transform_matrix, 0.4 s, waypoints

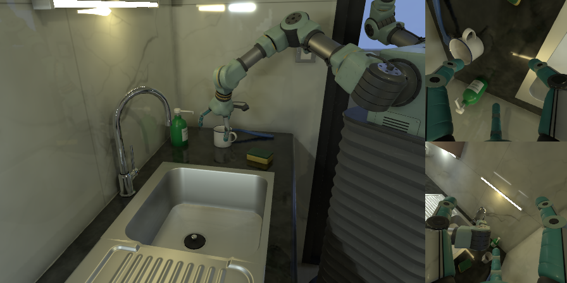R 330 60 1543, 31 95 -7, 95 -31 4, 142, tips 0 -82 147, 71 41 147, -71 41 147. L 577 356 999, 40 -9 -91, -91 8 -41, 124, tips 0 70 147, 60 -35 147, -60 -35 147. Camera -372 955 1434, 78 -47 -41, -52 -85 -2
right matrix: -0.012 0.952 0.307 0.330 0.079 -0.305 0.949 0.060 0.997 0.036 -0.071 1.543; gripper: 0.142; thumb: 0.000 -0.082 0.147; index: 0.071 0.041 0.147; middle: -0.071 0.041 0.147
left matrix: -0.115 -0.910 0.399 0.577 -0.992 0.084 -0.095 0.356 0.053 -0.407 -0.912 0.999; gripper: 0.124; thumb: 0.000 0.070 0.147; index: 0.060 -0.035 0.147; middle: -0.060 -0.035 0.147

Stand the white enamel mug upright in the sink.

right matrix: -0.013 0.952 0.307 0.330 0.079 -0.305 0.949 0.059 0.997 0.037 -0.071 1.543
left matrix: -0.343 -0.816 0.465 0.651 -0.939 0.296 -0.174 0.271 0.004 -0.497 -0.868 0.998; index: 0.061 -0.035 0.147; middle: -0.060 -0.035 0.146
